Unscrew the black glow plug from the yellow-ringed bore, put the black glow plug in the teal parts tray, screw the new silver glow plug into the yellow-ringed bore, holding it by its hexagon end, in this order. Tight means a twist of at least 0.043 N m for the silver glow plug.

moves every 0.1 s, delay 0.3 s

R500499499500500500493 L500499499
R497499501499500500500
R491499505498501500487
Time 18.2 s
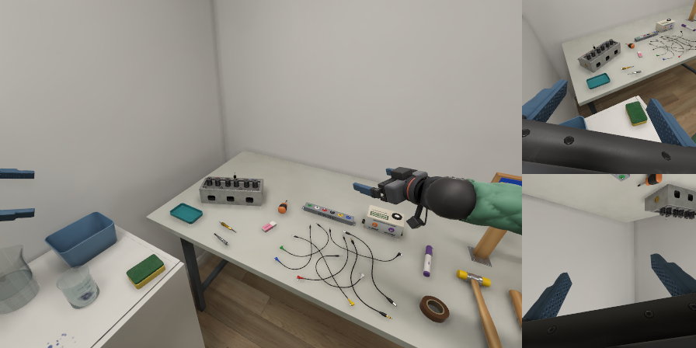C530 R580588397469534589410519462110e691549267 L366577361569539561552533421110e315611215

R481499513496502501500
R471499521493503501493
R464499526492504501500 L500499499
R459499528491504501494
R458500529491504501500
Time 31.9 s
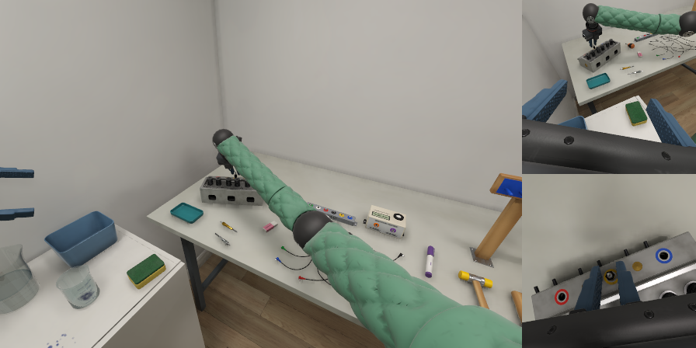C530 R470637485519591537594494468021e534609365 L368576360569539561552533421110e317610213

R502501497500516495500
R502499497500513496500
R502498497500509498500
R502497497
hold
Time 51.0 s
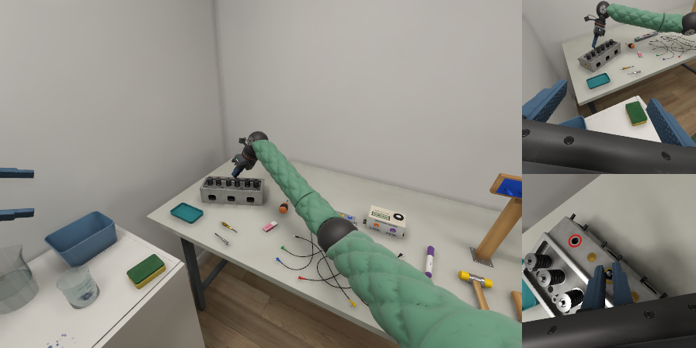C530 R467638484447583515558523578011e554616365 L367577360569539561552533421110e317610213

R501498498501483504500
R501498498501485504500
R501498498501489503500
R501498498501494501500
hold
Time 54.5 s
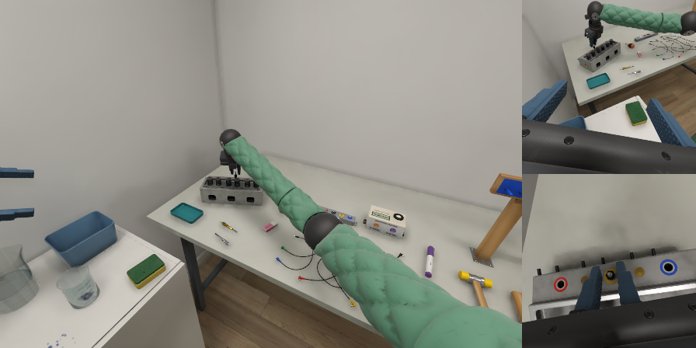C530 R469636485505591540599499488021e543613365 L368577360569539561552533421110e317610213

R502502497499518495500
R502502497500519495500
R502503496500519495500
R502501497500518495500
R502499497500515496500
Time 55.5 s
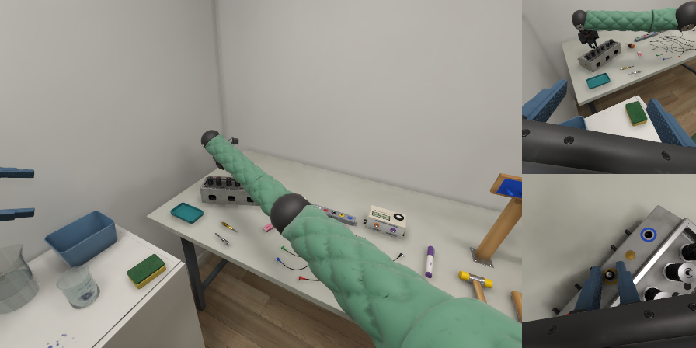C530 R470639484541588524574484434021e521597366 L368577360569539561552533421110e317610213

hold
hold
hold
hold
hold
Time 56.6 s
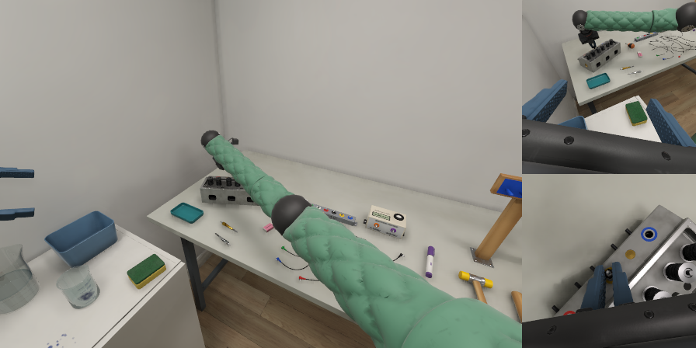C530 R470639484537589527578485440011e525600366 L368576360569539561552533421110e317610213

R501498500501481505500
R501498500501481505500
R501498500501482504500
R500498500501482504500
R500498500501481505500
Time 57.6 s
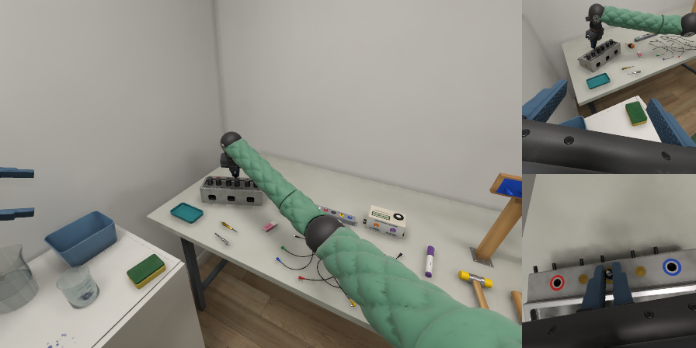C530 R469639484494591540600504505011e548617364 L368576360569539561552533421110e317610213

R500498499501482505500
R501498499501481505500
R501498499501481505500
R501498499501482504500
R500498499501481504500
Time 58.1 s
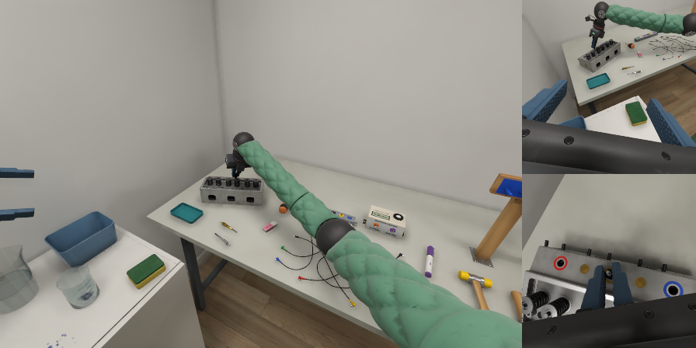C530 R468639484471589535591513540011e554618364 L367577360569539561552533421110e317610213

R500498499501481505500
R500498499501482505500
R501498499501482505500
R501498499501481505500
R501498499501481505500
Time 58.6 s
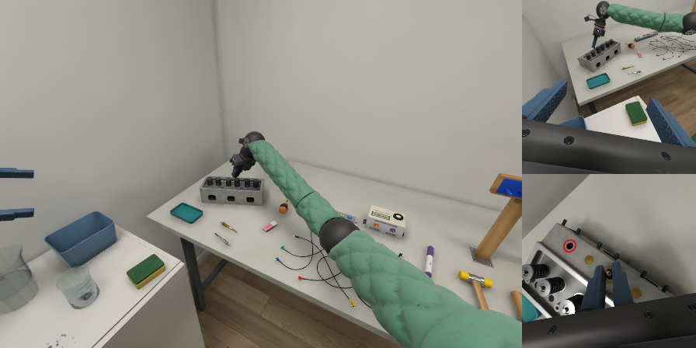C530 R467639484453586522570521569011e556617364 L367577360569539561552533421110e316610213

R500498498502482505500
R500497498502482505500
R500497498501482505500
R501497498501485504500
R501497498501489503500
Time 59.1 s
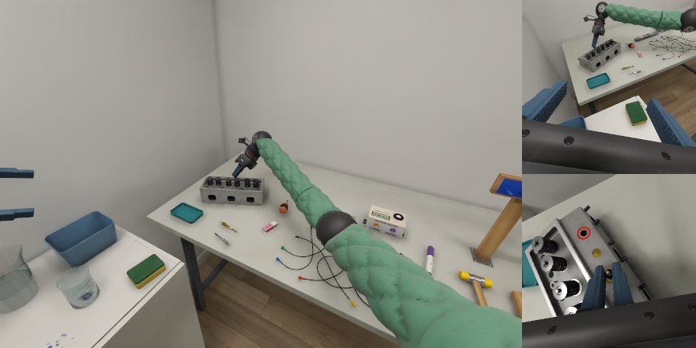C530 R467638484440580504539525589011e552611367 L367577360569539561552533421110e317610213

hold
hold
hold
hold
hold
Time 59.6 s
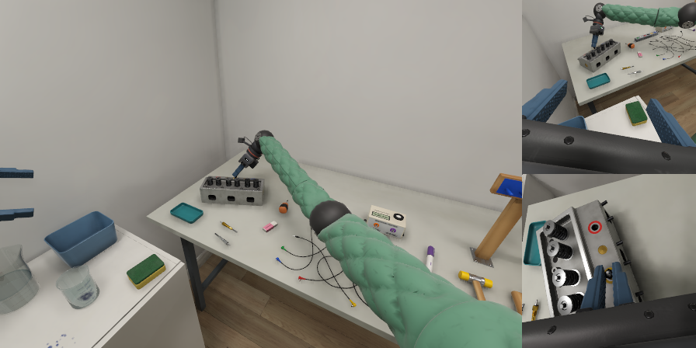C530 R467638483437577493522526594011e549606369 L368576360569539561552533421110e317610213

R501497499
hold
hold
R501497499500500500510
R501497499500500500507
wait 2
R502497499500502500500
R502495500500506499500
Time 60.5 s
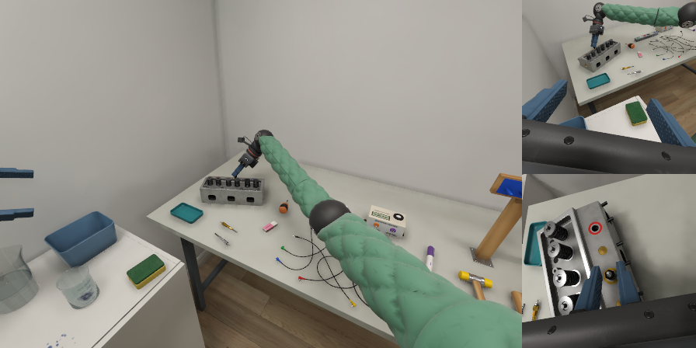C530 R467638483437578493522526594018e548605369 L367577360569539561552533421110e317610213

R501493500500511497500
R501493500500516496500
R502494501500518496500
R503497501500518496500
R502498500500519495503
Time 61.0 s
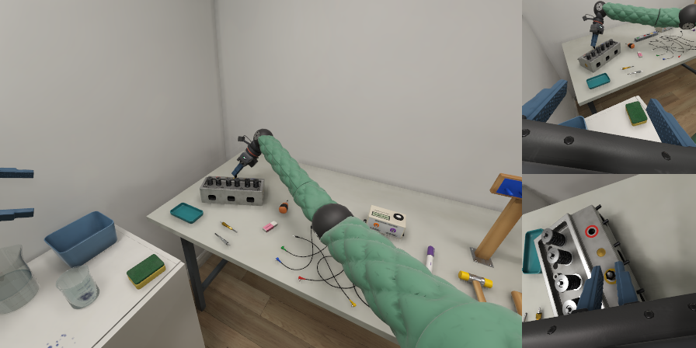C530 R467636484440580503538525589018e552610367 L368577360569539561552533421110e317610213

R501498500499519495500
R501499500499518495500
R502499500500519495500
R503498499500519495500
R503498499500518495500e493496502
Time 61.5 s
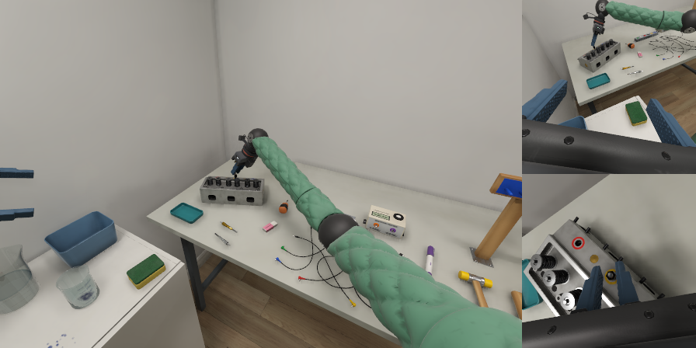C530 R467636485453586521569520570021e555615365 L367577360569539561552533421110e317610213

R502498500500518495500
R502499500500518496500
R501498499499519496500
R502498499499519495500
R502498499500518495500
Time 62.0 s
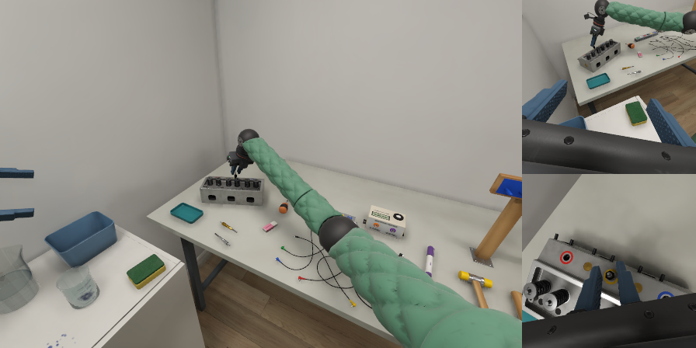C530 R468636485469589534589513544021e555616365 L367577360569539561552533421110e317610213

R502499499500519495500
R502499499500518495500
R502498499499518495500
R502498498499519495500
R502498498500519494500
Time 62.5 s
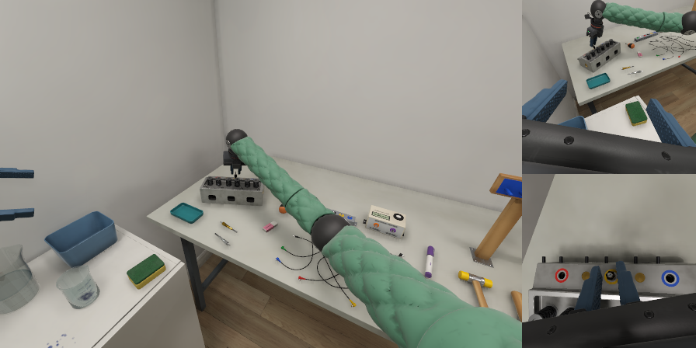C530 R469636485494591541600504506021e549614365 L368577360569539561552533421110e317610213

R502499499500518495500
R502499498500518495500
R503501498499518495500
R502501497499518495500
R502502497500519495500
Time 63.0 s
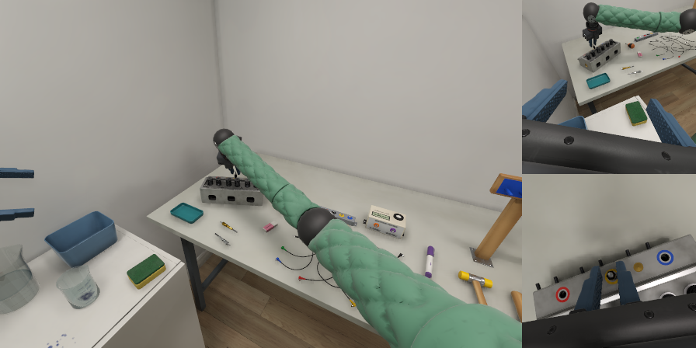C530 R470636485517591538595494471021e538609366 L368577360569539561552533421110e317610213

R501502497500518495500
R502501496500516495500
R502500496500513496500
R502498497500509498500
hold
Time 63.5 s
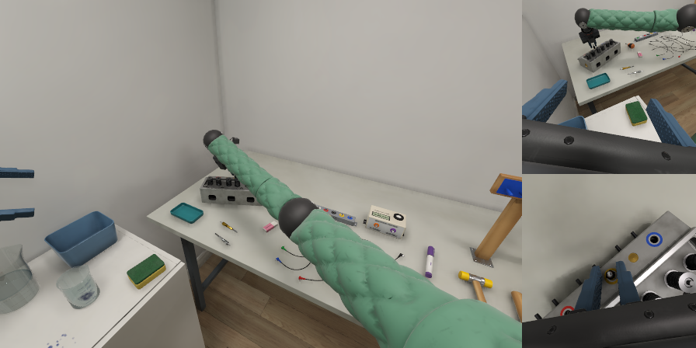C530 R470638484537589528579486440021e525600366 L368577360569539561552533421110e317610213

hold
R502498498500500500479
hold
R501498498
hold
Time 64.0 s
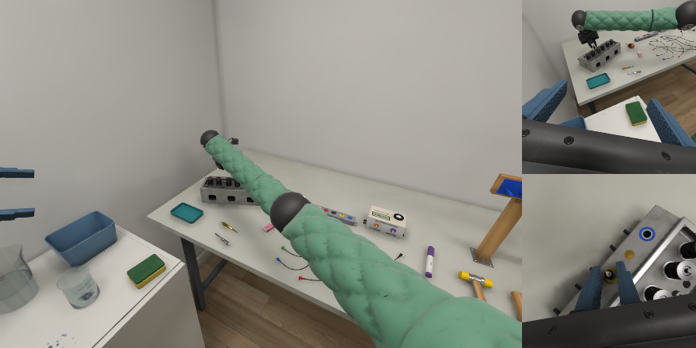C530 R470638484541588524574484434021e521597366 L368576360569539561552533421110e317610213

R501498498500499501500
R501498498500495502500
R501498499500491503500
R501498499500487504500e510505501
R501498499501483504500
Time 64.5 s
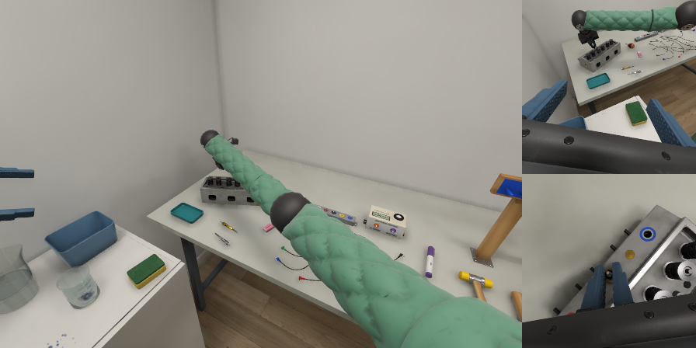C530 R470638484539588526576485437011e523599366 L368577360569539561552533421110e317610213

R500498499501481505500
R500498499501481505500
R500498499500482505500
R500498499500482504500
R500498499501481504500
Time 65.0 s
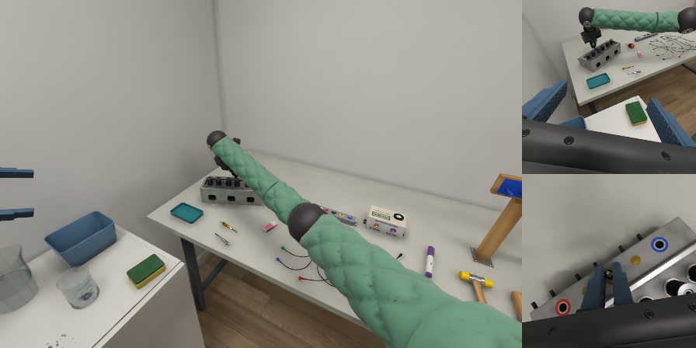C530 R469638484521591536593493463011e536608366 L368576360569539561552533421110e317610213

R500498499501481505500
R500498499500481505500
R500498499500481505500
R500498499501482505500
R500498499501482505500
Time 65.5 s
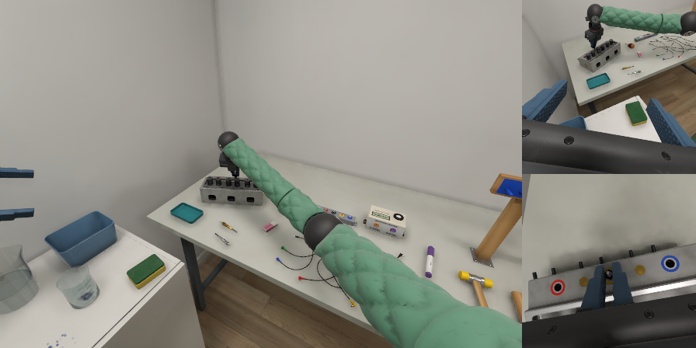C530 R469638485499591541600502498011e546615365 L368576360569539561552533421110e317610213

R500498499500482505500
R500498499500481505500e505496502
R501498498501481505500
R501498498501482505500
R501498498501482504500
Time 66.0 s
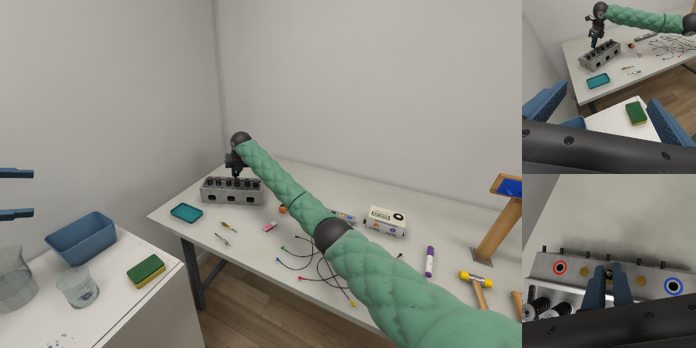C530 R468638485476590536594511533011e554617364 L367577360569539561552533421110e317610213

R500498498501481504500
R500498498500482505500
R501498498500482505500
R501498498501481505500
R501498498501482505500
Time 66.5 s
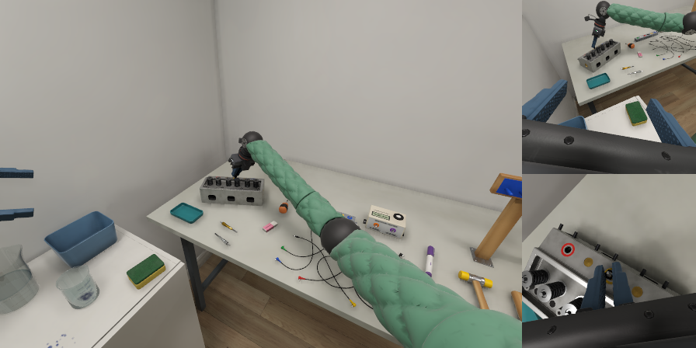C530 R467638484456586525575519564011e557617364 L367576360569539561552533421110e316610213

R501498498501482504500
R501498498501482504500
R501498498500481505500
R501498498500482505500
R501498498501486504500
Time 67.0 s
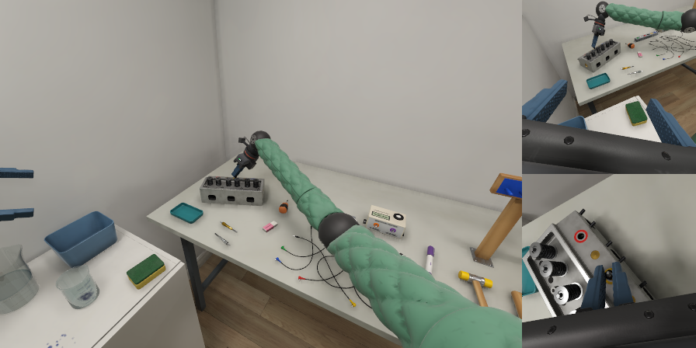C530 R467638484442581508545524586011e554613366 L367576360569539561552533421110e317610213

R501498498501490503500
R501498498500494501500
hold
hold
hold
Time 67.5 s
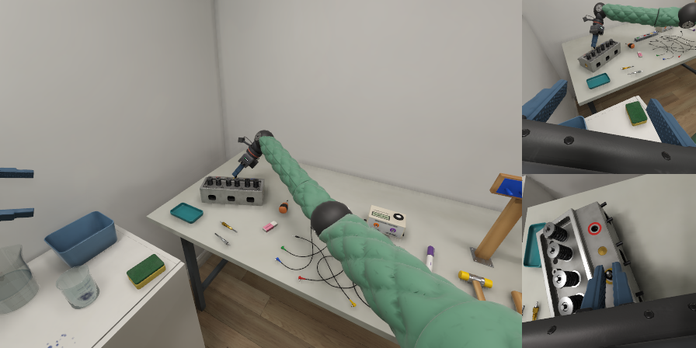C530 R467638483437577493521526594011e549605369 L367576360569539561552533421110e317610213

hold
hold
R502499498
hold
hold
R501499498500500500510
R501499498500500500507
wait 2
R501496499500503500500
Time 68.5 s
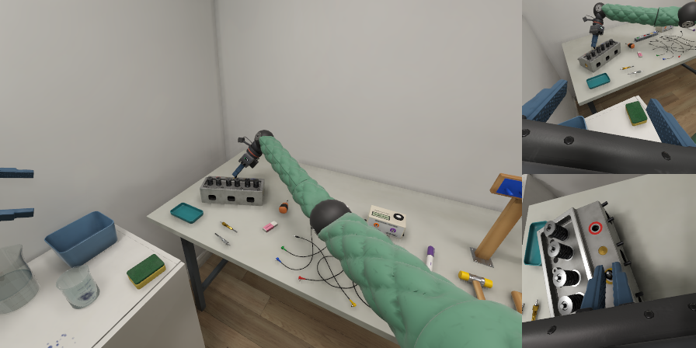C530 R467638483437577493521526594021e549605369 L368576360569539561552533421110e317610213

R501494500500507499500
R502493500500511497500
R502493501500515496500
R502494501500518495500
R502497500500519495500
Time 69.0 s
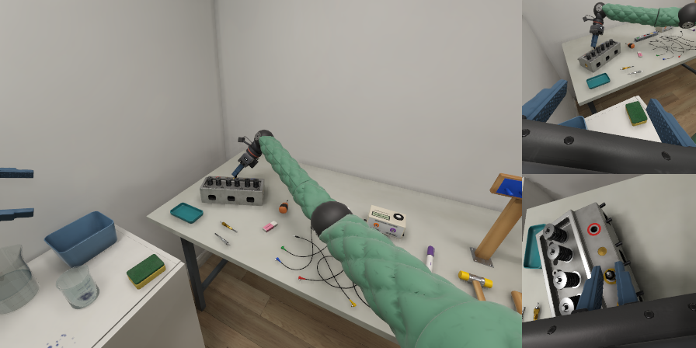C530 R467637484438578497529526592018e551608368 L368576360569539561552533421110e317610213

R502499500500519495503
R502498501500518496500
R502498500499518496500
R502499499499519495500
R502498499500519495500e495497502
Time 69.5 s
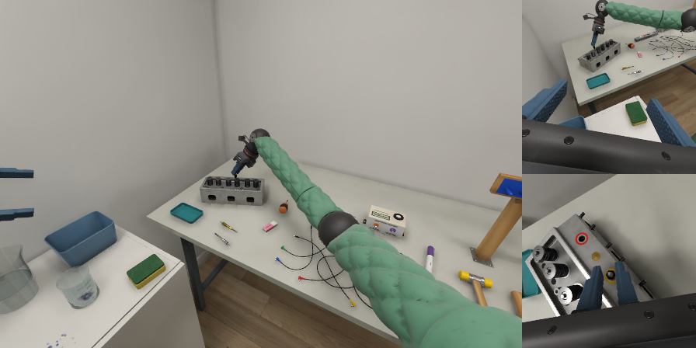C530 R467636485448584517560521577021e556615365 L367576360569539561552533421110e317610213

R502498500500518495500
R502498500500518495500
R501499499500519495500
R502499499499519495500
R502498499499518495500
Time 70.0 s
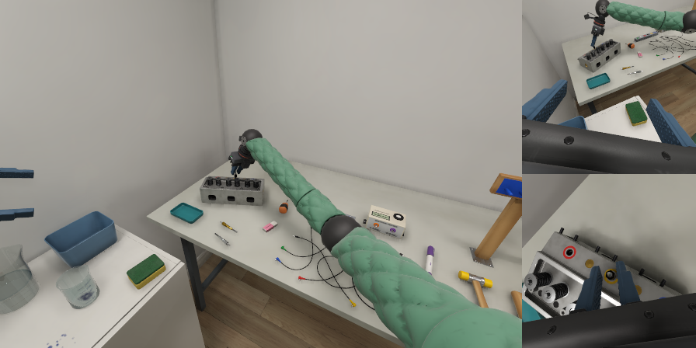C530 R468636485465588532585515551021e556616365 L367576360569539561552533421110e317610213

R502498499500518495500
R502499499500518495500
R502498499500519495500
R502498499500519495500
R502498499499518495500
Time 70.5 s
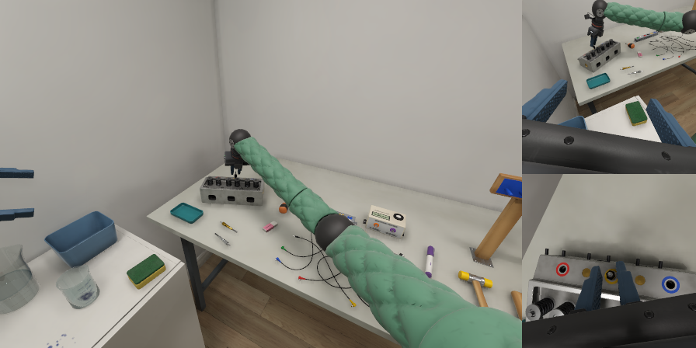C530 R469636485485591539598507521021e552615365 L368577360569539561552533421110e317610213

R502498499499518495500
R503499498500519495500
R502500497500518495500
R502500498500518495500
R502501498500519495500
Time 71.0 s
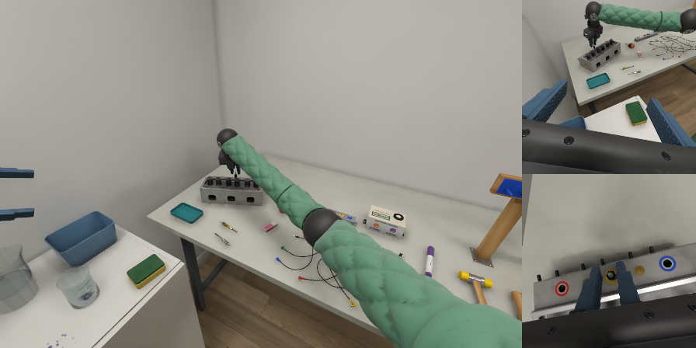C530 R469636485510591539598497481021e541610366 L368577360569539561552533421110e317610213

R502503497499519495500
R502502496499518495500
R502501496500516495500
R502499497500513496500
R502498497500509498500
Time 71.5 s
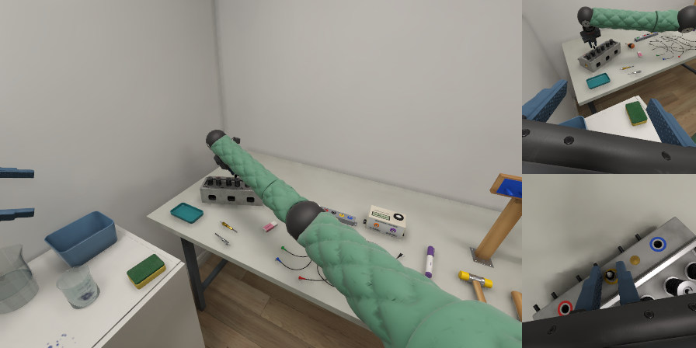C530 R470638485532590531585488448021e528602367 L368577360569539561552533421110e317610213

hold
hold
hold
R501498498500500500479
hold
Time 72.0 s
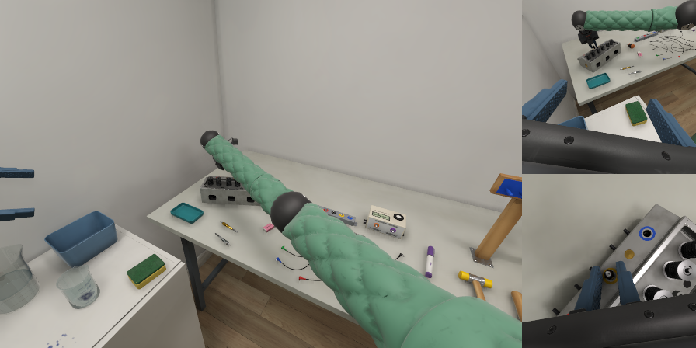C530 R470639484541588524574484434021e522597367 L368576360569539561552533421110e317610213

hold
hold
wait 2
R501498498500497501500
R501498499500493502500
R501498499500489503500
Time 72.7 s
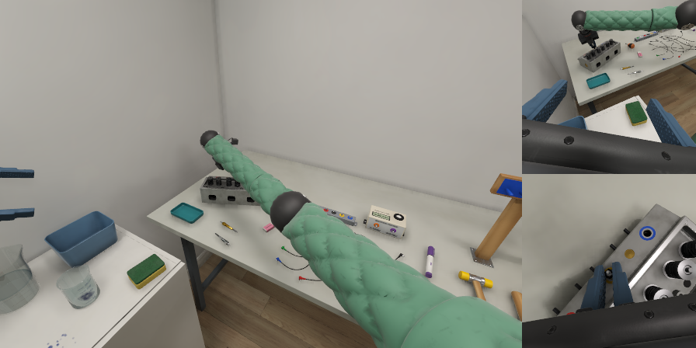C530 R470639484541588524574484434011e521597367 L368577360569539561552533421110e317610213

R501498500501485504500e514508500
R501498500501482505500
R501498500501481505500
R501498500501482504500
R500498500501481504500
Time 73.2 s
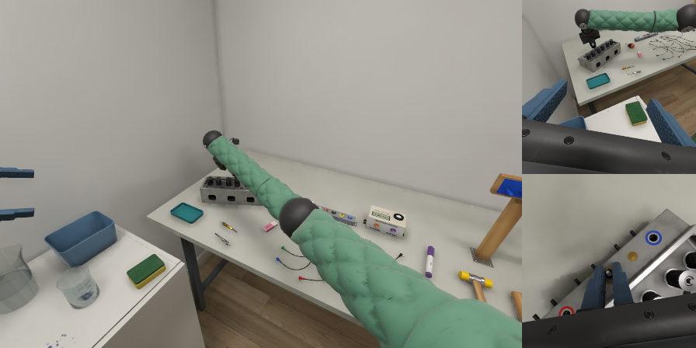C530 R470639484530590532586489450011e533605367 L368577360569539561552533421110e317610213

R500498500501481505500
R500498500501481505500
R500498499501481505500
R500498499501482504500
R500498499501481504500
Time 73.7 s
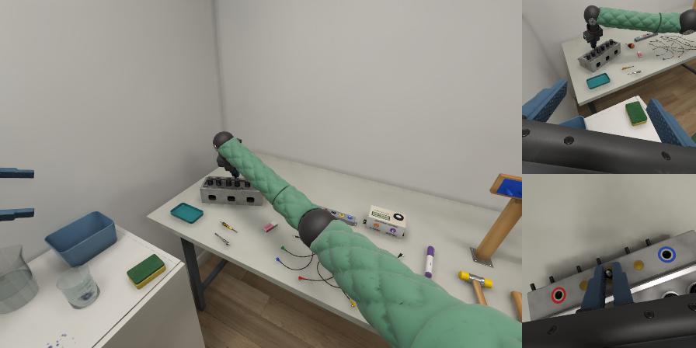C530 R469639484508591540599498484011e544613365 L368577360569539561552533421110e317610213

R500498499501481504500
R500498499501481505500
R500498499500482505500
R500498499500481504500e504495502
R500498499501481504500
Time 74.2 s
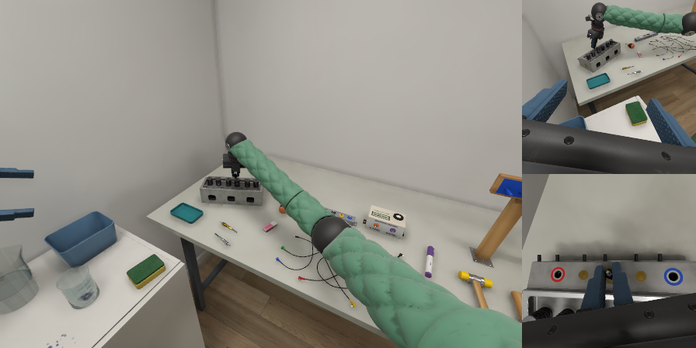C530 R468639484485591539598508520011e552617364 L367577360569539561552533421110e317610213

R500498499501482505500
R500498499501482505500
R500498499501482505500
R500498499501482505500
R500498499501482504500
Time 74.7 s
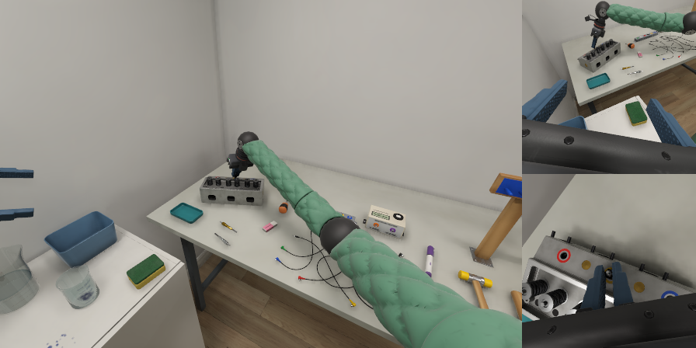C530 R468638484463588530583517553011e557617364 L367576360569539561552533421110e316610213

R500498498501482504500
R500498498501482505500
R500498498501482505500
R500498498501482505500
R500498498501481505500
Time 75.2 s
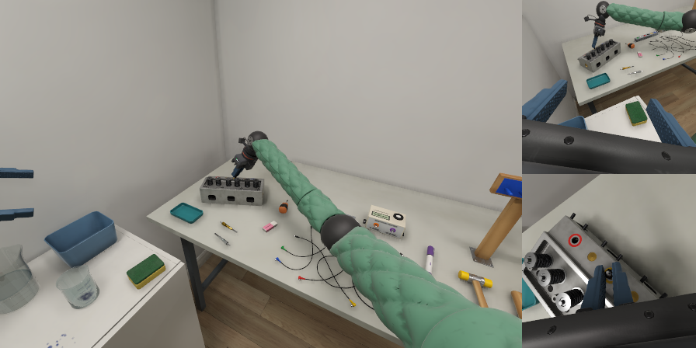C530 R467638484447584515558523578011e556614366 L367576360569539561552533421110e316610213

R500498498501483505500
R500498498501487504500
R501498498501492502500
hold
hold
